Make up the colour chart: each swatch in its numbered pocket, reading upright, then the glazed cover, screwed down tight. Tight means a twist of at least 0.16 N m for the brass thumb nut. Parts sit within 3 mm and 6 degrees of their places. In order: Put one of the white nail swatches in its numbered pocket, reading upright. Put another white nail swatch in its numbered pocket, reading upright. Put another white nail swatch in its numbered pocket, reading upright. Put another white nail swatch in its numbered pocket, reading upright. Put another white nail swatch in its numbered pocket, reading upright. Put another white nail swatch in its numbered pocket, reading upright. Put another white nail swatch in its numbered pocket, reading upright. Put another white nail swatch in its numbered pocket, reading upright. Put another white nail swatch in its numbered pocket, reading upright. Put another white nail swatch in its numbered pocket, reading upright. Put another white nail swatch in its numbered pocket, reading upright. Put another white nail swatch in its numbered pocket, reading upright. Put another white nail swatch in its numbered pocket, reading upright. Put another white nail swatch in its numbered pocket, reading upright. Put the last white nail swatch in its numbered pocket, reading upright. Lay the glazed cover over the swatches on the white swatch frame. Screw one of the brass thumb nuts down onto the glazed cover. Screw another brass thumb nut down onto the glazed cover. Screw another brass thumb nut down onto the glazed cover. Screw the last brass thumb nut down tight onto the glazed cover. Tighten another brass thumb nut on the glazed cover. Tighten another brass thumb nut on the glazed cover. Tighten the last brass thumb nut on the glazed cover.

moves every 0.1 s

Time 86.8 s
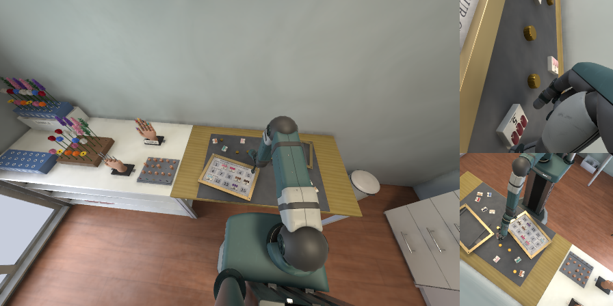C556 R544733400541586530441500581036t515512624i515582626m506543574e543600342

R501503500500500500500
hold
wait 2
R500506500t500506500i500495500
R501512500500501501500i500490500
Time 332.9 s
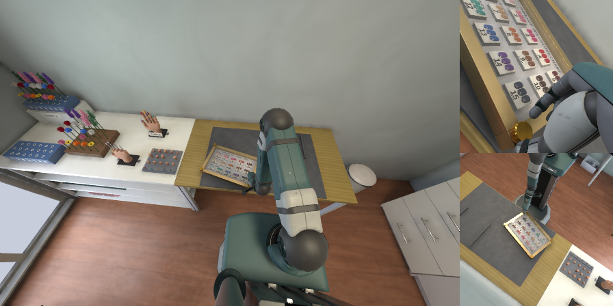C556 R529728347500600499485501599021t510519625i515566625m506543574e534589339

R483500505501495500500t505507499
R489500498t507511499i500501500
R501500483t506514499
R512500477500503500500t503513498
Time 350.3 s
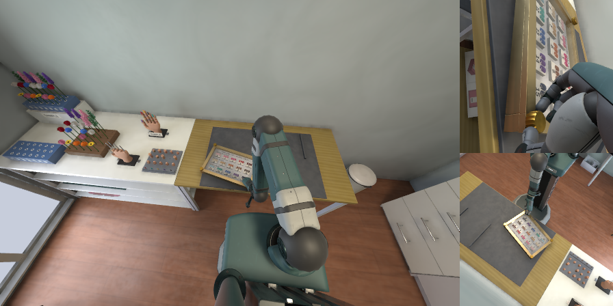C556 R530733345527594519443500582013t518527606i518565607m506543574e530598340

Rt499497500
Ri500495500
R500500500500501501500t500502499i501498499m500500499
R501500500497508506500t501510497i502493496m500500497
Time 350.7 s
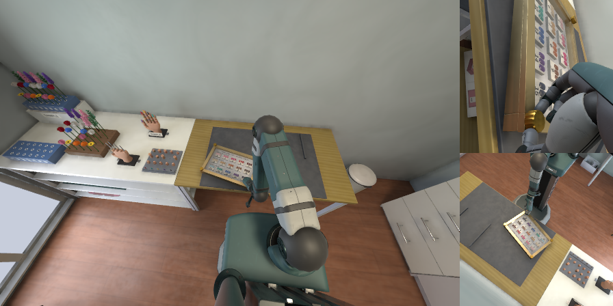C556 R530733345527594519443500582012t517525606i518562608m506543574e530598340

R501500500494515511500t502516495i503488493
R501500500493519513500t501514494i502486492m500500497
R501500500494520514500t502516494i502484492m500500497
R501500500495521514500t503516493m500500497
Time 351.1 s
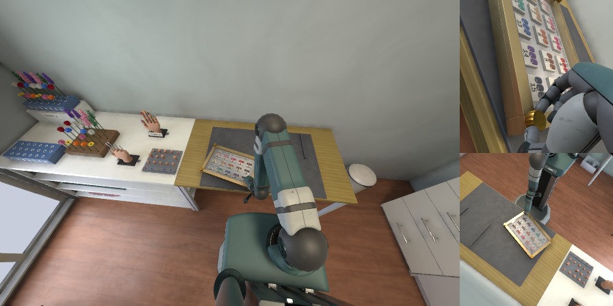C556 R530733345514599505465500594009t515529606i518563608m506543570e532595340

R501501500497521514500m500500497
R501501500498521515500i503484491m500500497
R501501500499521515500
R501501500499521515500m500500497
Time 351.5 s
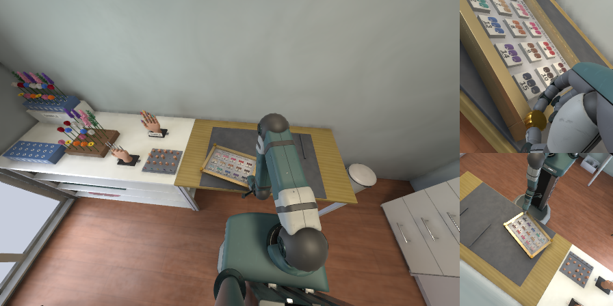C556 R529733344494600500494499600009t514530607i520563608m506543567e534596341

R501501500500519514500
R500501500500512509500
Rt508515492m500501498
hold
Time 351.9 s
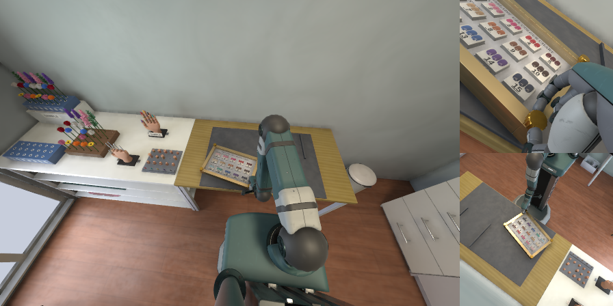C556 R529733344481598502512500599008t513530607i520563608m506544564e535598341

R500501501500500500500
Rt506511495i500487493
Rt502504498i500495498
Rt499499500i500501500m500500501
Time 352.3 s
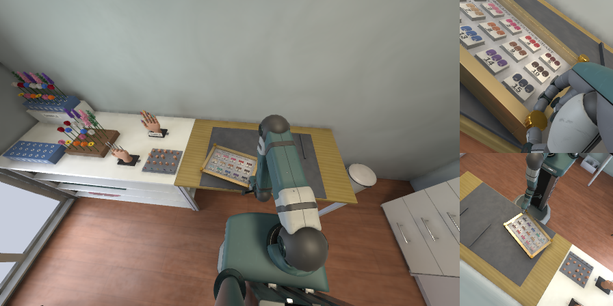C556 R529733344481598502513500599009t513530607i519563608m506544563e535598341

Rt499497500i501503500
Rt499494501i501505500
hold
R501500500t500497500
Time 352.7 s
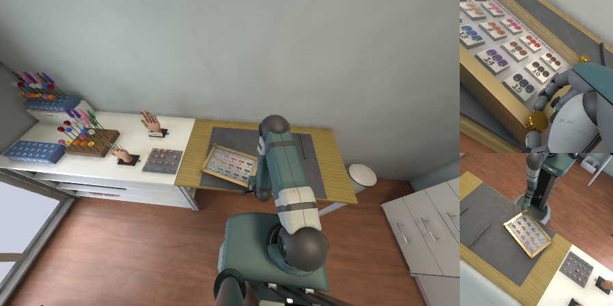C556 R529733344481598502513500599016t512525607i520567608m506545564e536598341

Rt502500499i498501500m500499504
Rt504501499m500499507
Ri498500499m500499507
R500500500500497498500t503501500i498500500m500500506
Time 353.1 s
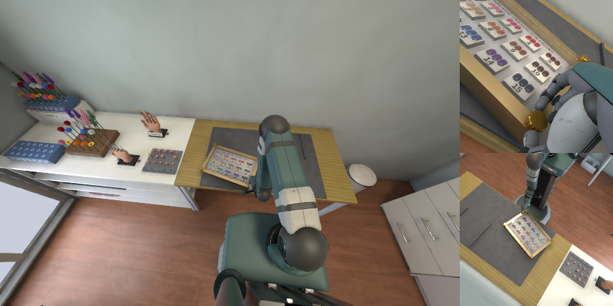C556 R529733344481598502512500599016t515525606i518568608m506543570e536598341

R499500500500484488500i499500500
R499500500501469478500
R499499500504460472500m500500501
R499499500506461473500
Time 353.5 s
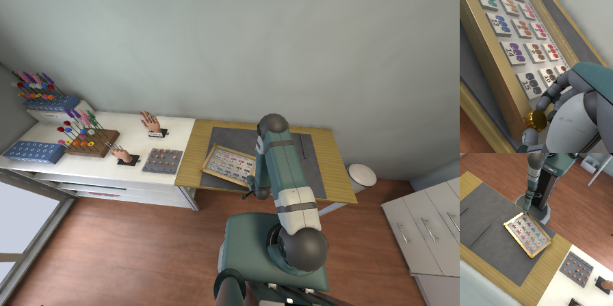C556 R530733344501600501484499599016t516525607i517568608m506543574e533596340

R499500500505474482500
hold
R500500500
hold
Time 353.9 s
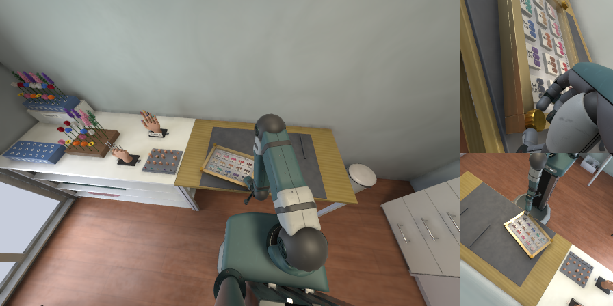C556 R530733345521597511455500589015t517526607i517568608m506543574e531596340

Rt501505500i500495500
hold
R500500499i501495500
Rt500500499i500498498
Rt500505497i501493496m500500498
Rt501511495i502487493m500500497
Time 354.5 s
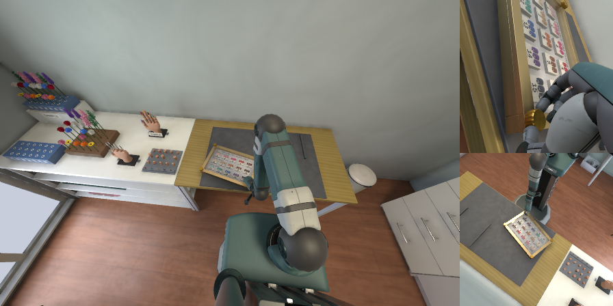C556 R530733345520597511455500589011t517528606i517566608m506543574e531596340

R500500499500501501500t501515494i503484491m500500497
R500500499498508505500m500500497
R500500499496515511500t502515494i504483491m500500497
R499500500495520514500m500500497
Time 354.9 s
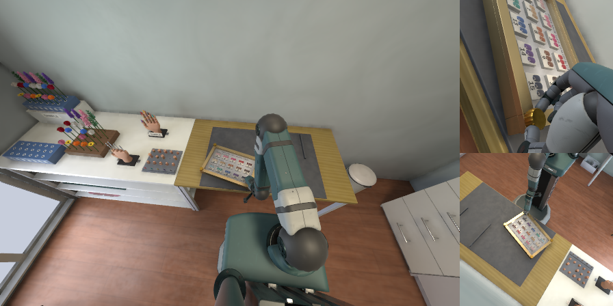C556 R530733344512599505468499595010t517530606i519565608m506543569e532596340

R499500500496521514500t503515493i503483491m500500497
R499500500497521514500m500500497
R499500500498521515500t503516492i500484491m500500497
R501499500500521515500i503485492m500500497
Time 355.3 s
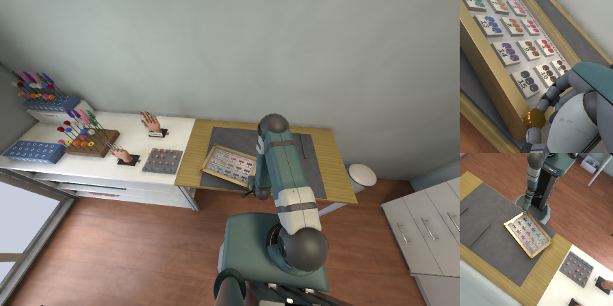C556 R529733344492600500497500600008t514530607i518562608m506543565e534596341

R501499500501520514500t506517492
R501500500501513509500m500501498
hold
hold
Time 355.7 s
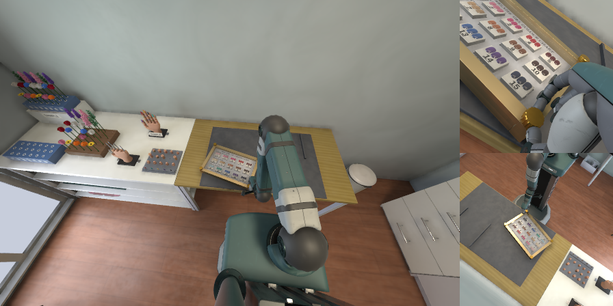C556 R529733344482598502512500599008t514530607i520563608m506544563e535598341

hold
Rt505512495i500489494
Rt502503499i500496499
Rt500498500i500501500
Rt499496500i500504500
Rt499495500i500505500
Rt499496500
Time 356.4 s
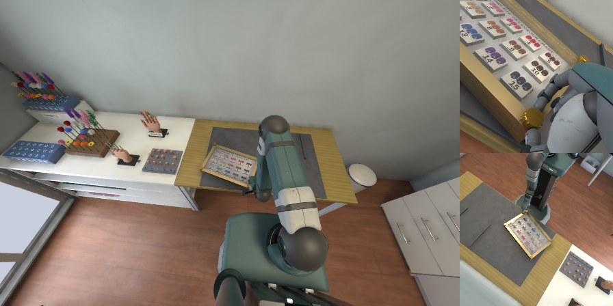C556 R529733344481598503512500599012t513527607i520565608m506544563e536598341

Rt502499500i499503500m500499504
Ri498501499m500500506
Rt503500499i498501499m500500506
Ri498500499m500500506
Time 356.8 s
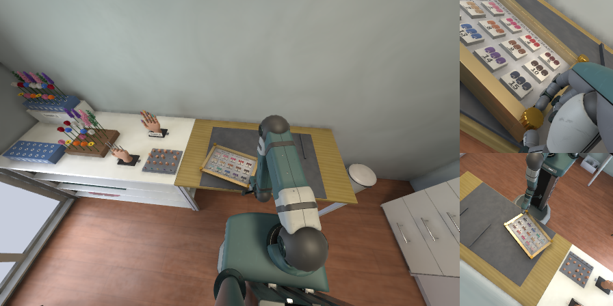C556 R529733344481598503512500599016t515525607i519568608m506544568e536598341

R500497500t502500500m500500505
R500489500t501500500i499500500m500500504
R500483500
R500487500
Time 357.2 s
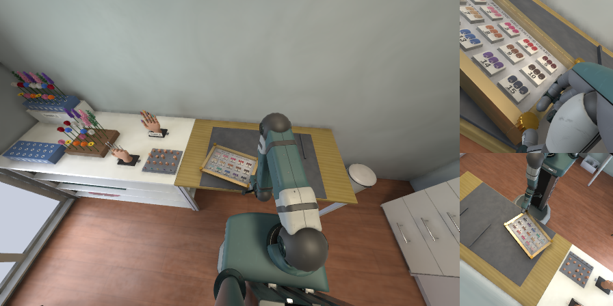C556 R529729344481598503512499599016t517525606i517568607m506544573e536594340

hold
hold
R500500500500499500500
R499500500500494496500
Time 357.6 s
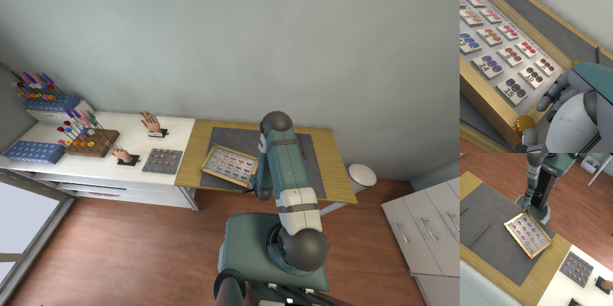C556 R529728344482598503512500599016t517525606i517568608m506544574e536593340

R498500500501486490500
R495500500502473481500
R494499499503464476500
R495499499503468478500
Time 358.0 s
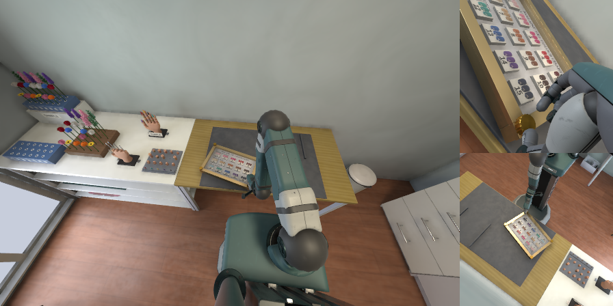C556 R528728344504600503478498598016t517525606i517568608m506544574e533591339

R496500500503477485500
R498500500501488492500
R499500500
hold
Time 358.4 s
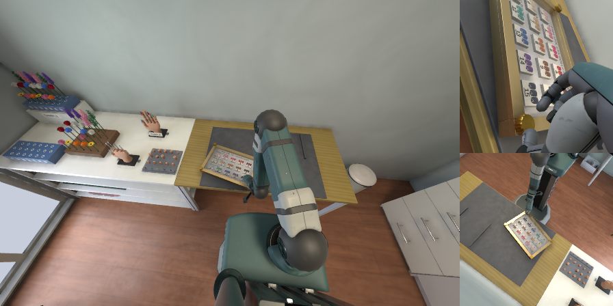C556 R528728344517598508458500591016t517525606i517568608m506544574e530590338

hold
R501510501
R502518501
R502515501500501500500
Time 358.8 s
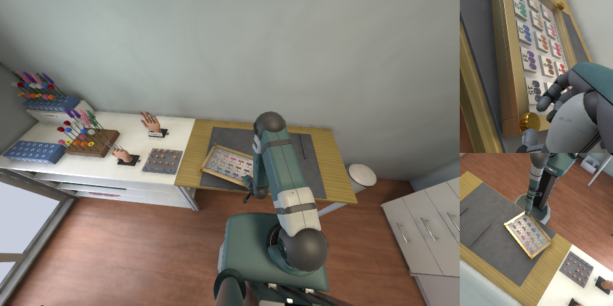C556 R528732344517598508458500591016t517525606i517568608m506544574e530594339

hold
R500500499
hold
Rt501505500i501495500
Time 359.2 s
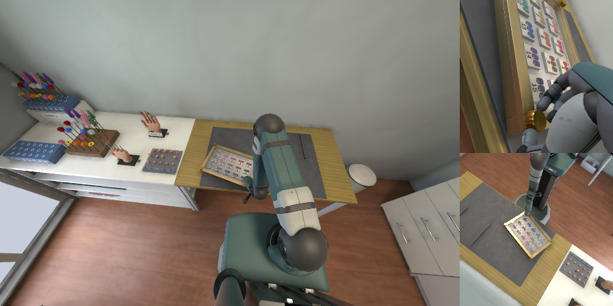C556 R528733345517598508458500591016t517525606i517568608m506544574e531596340

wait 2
Rt500498500i500495500
Rt500500499i500498499
Rt500506497i501493496m500500498
Rt501513495i502489494m500500497
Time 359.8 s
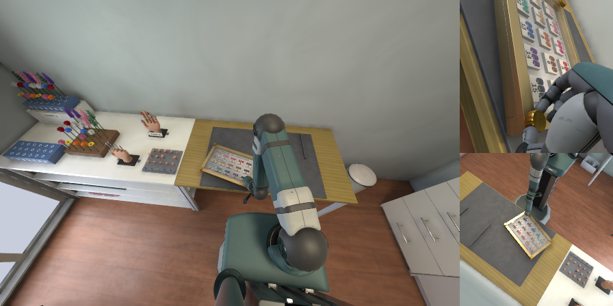C556 R528733344517598507458500591010t517528606i518563607m506544573e531595340

Rt501513495i502488494m500500497
Rt502514494i503486493m500500497
Rm500500497
Rm500500497
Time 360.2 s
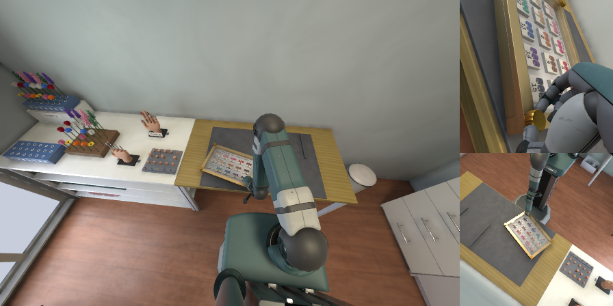C556 R528733344517598507458500591009t517529606i518563608m506544570e531595340

Rm500500497
R499501500500501501500
R499501500499507505500m500500497
R500501500497514510500
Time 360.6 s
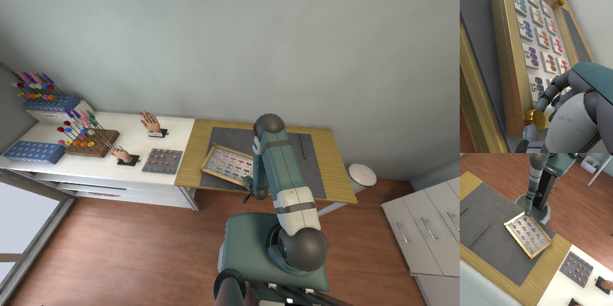C556 R528733344515599507462499592009t517529607i519563608m506544566e530596340

R500501500496518512500
R500501500496519513500m500501498
R500501500498520513500
R501501500499520513500
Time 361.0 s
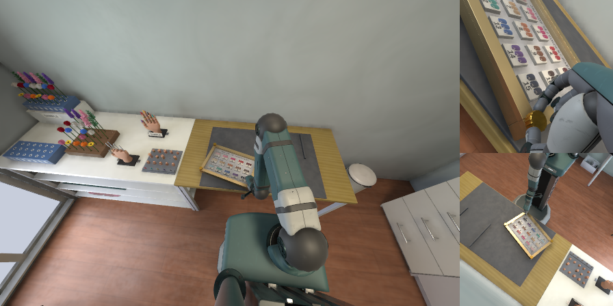C556 R527733344498600500487499599010t514530607i520563608m506545563e532596340

R501501500499519513500
R501501500500518513500
R501501500500512509500t508514493
hold
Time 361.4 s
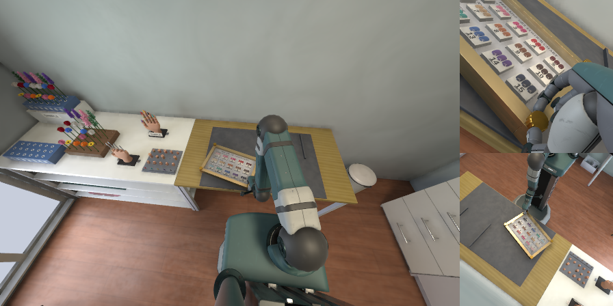C556 R527733344482598502509499600010t513530607i520563608m506545563e533598341

hold
Rt506511495i501488494
Rt502504498i500496498
Rt499499500i500501500
Rt499496501i500503500
Rt499495500i500505500
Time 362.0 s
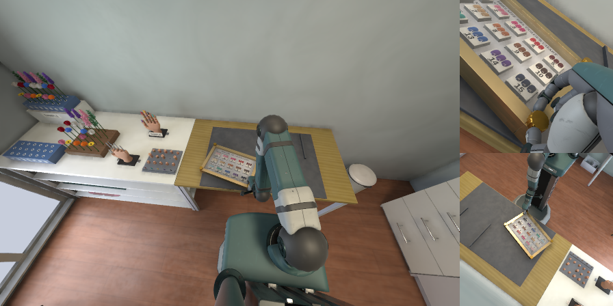C556 R527733344481598502510500599011t513528607i520564608m506545563e534598341

hold
Rt501499499i499503500m500499504
R501500500t503500500i498501500m500500506
R501500500500500500500i498500500m500500506
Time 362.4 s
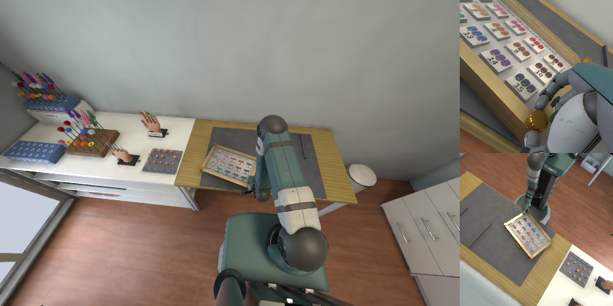C556 R527733344481598502510500599016t514525607i519569608m506544566e534598341

Ri498500500m500500506
R500500500500497498500t502500500m500499505
R499500500500484488500m500499504
R499500501501469478500
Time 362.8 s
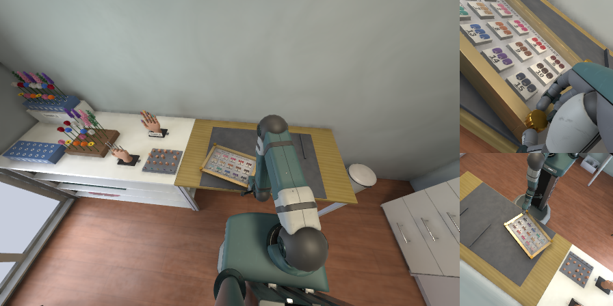C556 R528733344487599501502499600016t517525607i517569608m506544573e534597341

R499499500504460472500
R499499500507461473500
R499500500506475483500
R499500500502490493500
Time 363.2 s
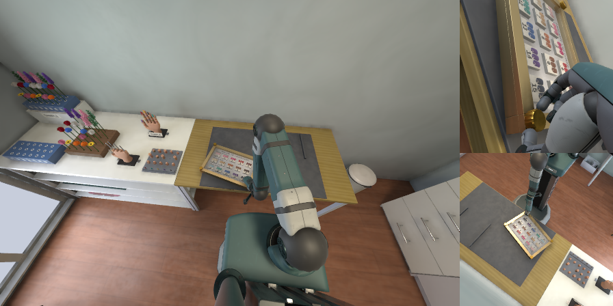C556 R529733345519598510455499589016t517525607i517569608m506543574e530596340

hold
hold
Rt500505500i500495500
hold
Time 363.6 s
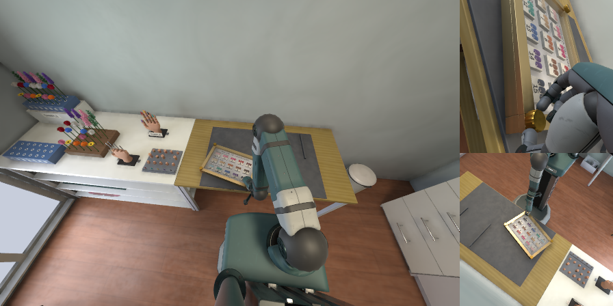C556 R529733345520597511453500588016t517525607i517569608m506543574e530596340

Ri500495500
Rt500500499i500498499
R500501499t500504497i501494496m500500498
Rt501509495i502489494m500500497
Rt501513494i503486492m500500497
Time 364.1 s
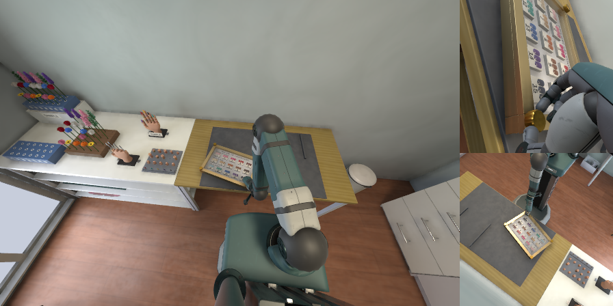C556 R529733345520597511454500589012t517528606i517566608m507544572e530596340

Rt501513495i503486493m500500497
Rt501514495i502488495m500500497
Rm500500497
Ri502487494m500500497
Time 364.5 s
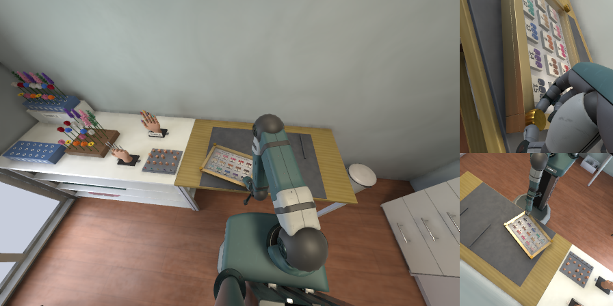C556 R529733344520597510454500589009t517530606i518564607m507544568e530596340

Rm500500497
hold
Rm500500497
R500500500500501501500
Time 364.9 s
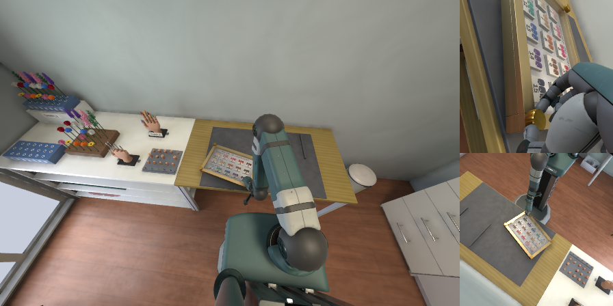C556 R529733344520597510454500589009t517530606i518564608m507544565e530596340

R500500501498508505500
R500501501496515510500m500501499
R500501501496520514500
R501501500496521515500
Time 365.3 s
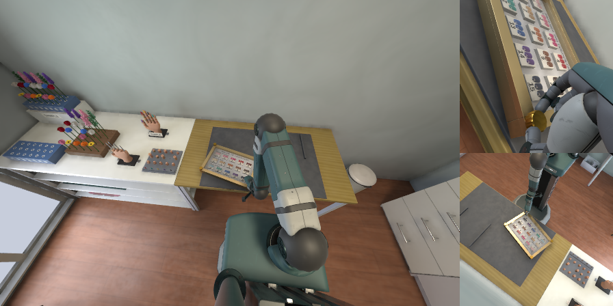C556 R528733344507600503473499596009t514530607i518563607m507544563e531595340

R501501500497522515500t505513493m500501499
R502501500498522515500
R502501500499521515500
R502501500500520514500
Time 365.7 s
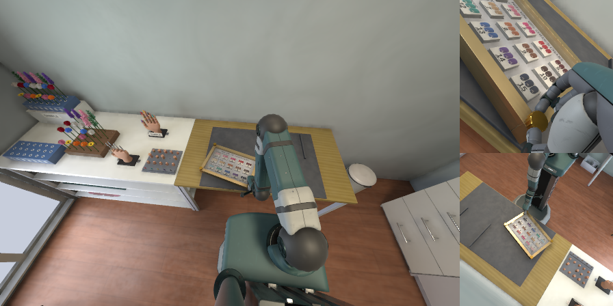C556 R527733344487599501502499600010t513530607i518564607m507545562e533597341

R502501500500513509500
hold
Rt508514493
hold
Rt507511495i502490495
Rt502504499i500496499
Rt500499500i500501500
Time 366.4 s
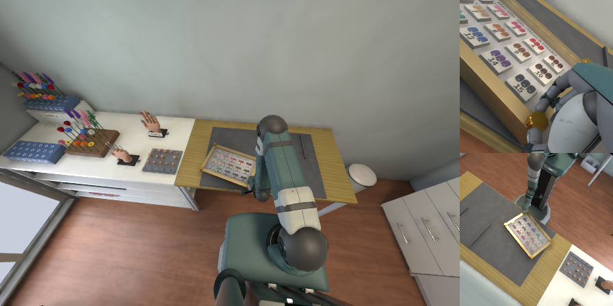C556 R527733344481598502510499600010t512530607i518564608m507545562e534598341

Rt499496501i499503500
Rt499494500i499506500
Rt502493501i499507500m500499505
Rt504496499i500504500m500498507
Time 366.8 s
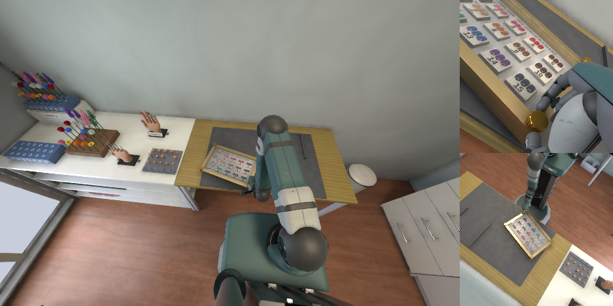C556 R527733344481598502510500599018t512524607i517569608m507545563e534598341

Rt505499499m500499508
R500499500m500499507
R500492500
R501485502m500500503
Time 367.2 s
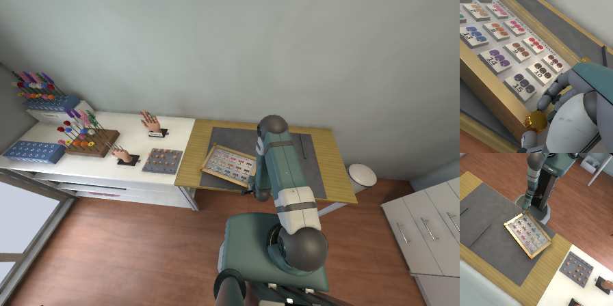C556 R527732344481598502510500599019t516523606i517571608m507543573e534597341

R505484512501497497500
R510489524501494493500
R517494543502489487500
R522498556503485483500
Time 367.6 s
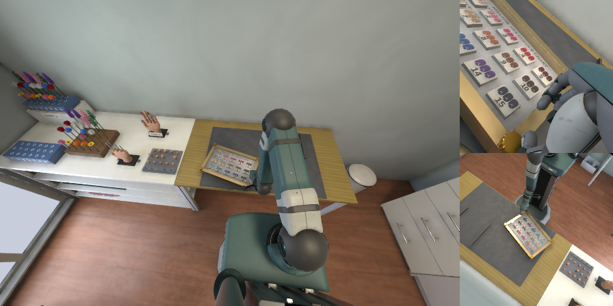C556 R530727351488599502505498600019t516523606i517571608m507543574e538589339

R526499564503483481500
R527499566502482480500
R527499564502481480500
R525500560502482481500
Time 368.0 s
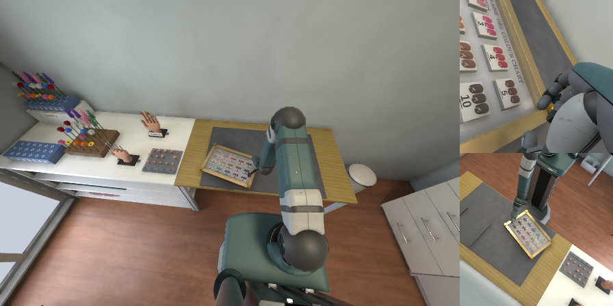C556 R542727380517598508476497597019t516523606i517571608m507543574e544588339

R520505547502486485500
R513511532501490490500
R507515515501495495500
R503514505501498498500
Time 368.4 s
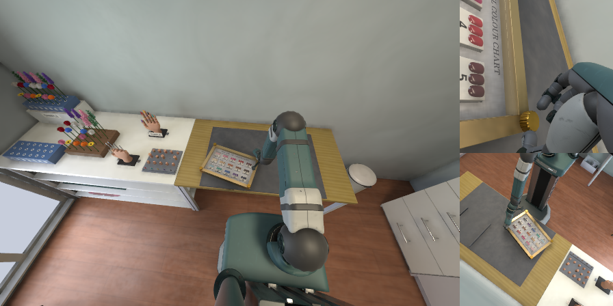C556 R548731395530594512461500592019t516523606i517571608m507543574e547594341

R500508500
R500503499
hold
hold
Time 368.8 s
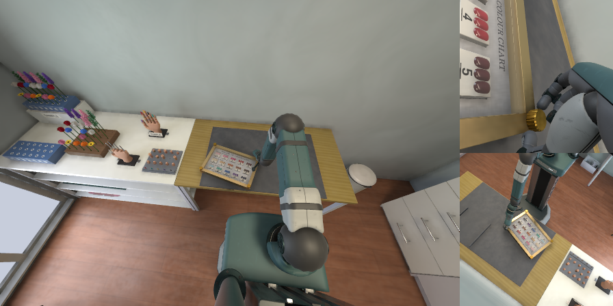C556 R549733395531594513461500592019t516523606i517571608m507543574e547597341

R500500501t501505500i500495500
R500500502
Ri500495500
Ri500495500
Rt500501500i500495500
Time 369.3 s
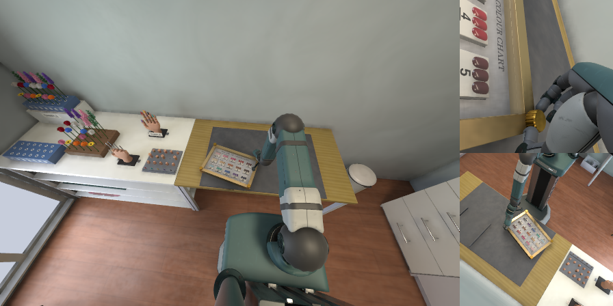C556 R549733396531594513461500592012t517527606i517566608m507543574e547597341

R500500500499501501500t500498500i501498499
R501500500498507506500t500504498i501494497m500500498
R501500500496515511500t500510496i502490494m500500497
R501500500496519515500t501513494i503486492m500500497
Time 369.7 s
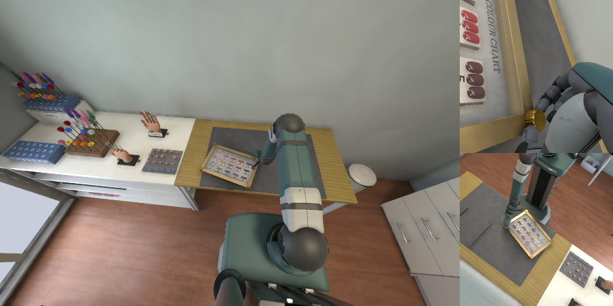C556 R549733396524597508470500595010t517528606i518564608m507544572e548596341

R500499500497520515500t501513495i503486492m500500497
R499499500498520515500t502515494i503484492m500500497
R499499500499520515500t503515494m500500497
R500499500501520514500i503484492m500500497
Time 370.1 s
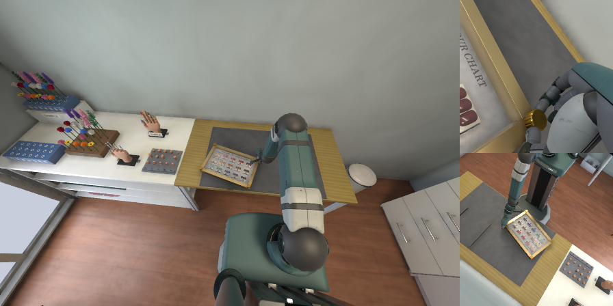C556 R548733395504600500498500600009t514529606i518563608m507544569e549596341

R500500500502520514500m500500497
R499500500502520514500t505515492m500500497
R499500500503519514500
R499500500502512509500t507515492m500501497
